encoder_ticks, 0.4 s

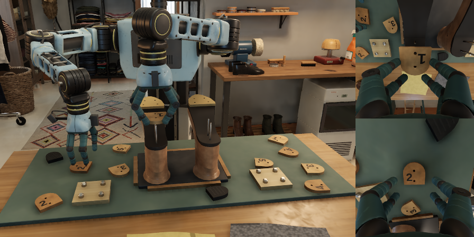R joints 93 31 -103 84 94 -79 -134, 528 -132 944, 0 0 -100, -99 -12 0, 67, tips 19 -42 131, 19 41 131, -19 41 131, -19 -41 131. L joints 101 11 -89 45 -84 100 142, 602 108 1103, -1 0 -100, -29 96 1, 54, tips 19 36 131, 19 -35 131, -19 -22 129, -19 22 129. Torso joints 729. Base. Camera 1288 279 1383, -91 -15 -37, -17 99 0
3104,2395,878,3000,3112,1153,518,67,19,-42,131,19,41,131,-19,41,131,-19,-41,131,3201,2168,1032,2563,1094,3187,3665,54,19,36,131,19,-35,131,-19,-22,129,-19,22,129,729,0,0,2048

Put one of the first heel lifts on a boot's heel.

3103,2395,878,3000,3113,1153,517,67,19,-42,131,19,41,131,-19,41,131,-19,-41,131,3197,2171,1030,2570,1091,3180,3669,39,19,27,130,19,-21,129,-19,-22,129,-19,22,129,729,0,0,2048
